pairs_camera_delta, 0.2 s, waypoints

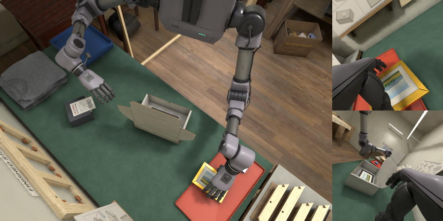R -284 -81 988, 25 59 77, 76 37 -53, 75, tips 15 2 124, 25 92 125, 5 92 125, -15 92 122, -37 89 109. L 219 319 968, -4 36 93, 58 -75 31, 96, tips 15 25 117, 27 -118 117, 5 -119 118, -17 -119 114, -42 -113 95. Base. Camera 1047, 3 -43 -90

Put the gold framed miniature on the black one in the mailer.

R: position x=+0 y=+0 z=+0 grip=-1 thumb thumb_x=-1 thumb_y=+0 thumb_z=+0 index index_x=+0 index_y=+0 index_z=+0 middle middle_x=+0 middle_y=+0 middle_z=+0 ring ring_x=+0 ring_y=+0 ring_z=+0 little little_x=+0 little_y=+0 little_z=+0 | L: position x=-1 y=+4 z=+8 grip=-1 thumb thumb_x=+0 thumb_y=+0 thumb_z=+0 index index_x=+0 index_y=+0 index_z=+0 middle middle_x=+0 middle_y=+1 middle_z=+1 ring ring_x=+0 ring_y=+0 ring_z=+0 little little_x=+0 little_y=-1 little_z=-1 | base forward=+0 left=+0 turn_left=+0.0
